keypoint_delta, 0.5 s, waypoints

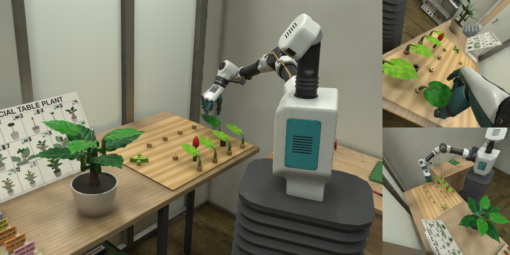R 137 713 1791, -2 100 2, -66 0 -75, 56, tips 15 -2 125, 15 95 126, 6 43 74, -10 40 66, -22 39 60. Base. Camera 823, 2 40 92, 100 -6 0

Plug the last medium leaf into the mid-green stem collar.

R499538499499499501499499500t500500500m500500499r500500500l501500499 B500500500
